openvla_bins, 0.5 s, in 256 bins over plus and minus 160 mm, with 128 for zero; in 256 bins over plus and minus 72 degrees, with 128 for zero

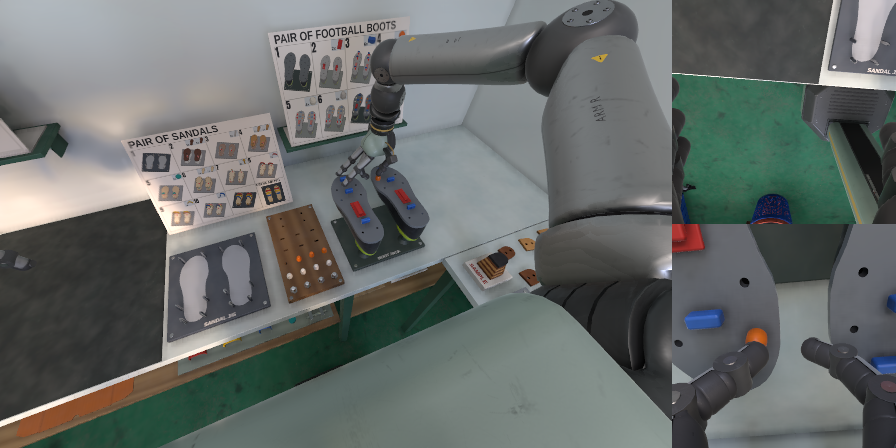R 112 -153 746, -2 59 80, -94 27 -22, 21, tips 0 -19 143, 23 102 129, 0 19 146, -23 102 130. L -540 79 350, 0 60 80, 93 -29 22, 126, tips 0 76 145, 23 -74 147, 0 -74 147, -23 -74 147. Base. Head -21 53. Camera 661, 0 -60 -80

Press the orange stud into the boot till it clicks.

126 121 116 128 128 128 51 128 127 129 128 128 128 128 128 128 128 128 128 128 127 129 128 128 128 255 128 128 128 128 128 128 128 128 128 128 128 128 128 128 128 128 128
